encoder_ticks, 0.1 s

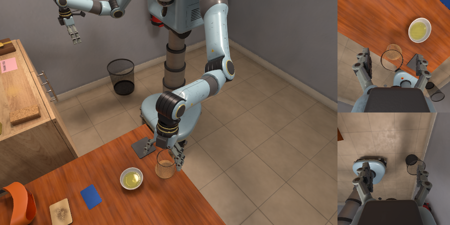R joints 27 27 90 27 -115 0, 484 -407 84, -1 0 -100, 0 -100 0, 104. L joints 31 47 72 37 -93 18, 513 609 122, 19 12 -97, 53 -85 0, 104. Torso joints 422. Camera 720 905 777, -40 -53 -75, -82 58 3
2356,2350,3073,2354,741,2050,104,2402,2579,2872,2474,986,2254,104,422

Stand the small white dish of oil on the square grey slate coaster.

2356,2350,3073,2354,741,2050,104,2478,2536,2806,2399,1001,2241,104,422
